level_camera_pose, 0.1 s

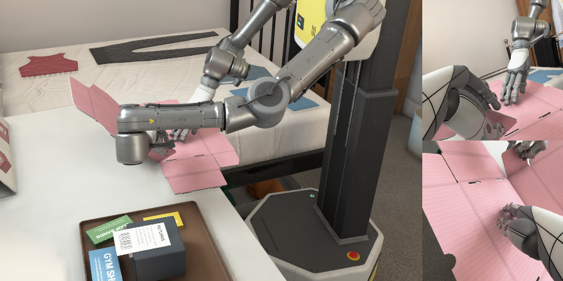R -19 791 1413, 8 99 15, -69 16 -70, 40, tips 30 104 101, 29 155 104, 5 166 110, -19 156 106. L -128 721 1186, 29 82 49, 17 46 -87, 20, tips 16 -32 134, 25 -69 135, 7 -69 135, -11 -69 131. Base. Camera 1578, 0 51 86, 100 -1 0
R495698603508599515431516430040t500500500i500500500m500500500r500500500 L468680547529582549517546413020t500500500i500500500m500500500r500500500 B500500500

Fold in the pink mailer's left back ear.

R496700604513597520431523431025i500500501m502479519r500499501 L469683547529582549517546413020t500499500
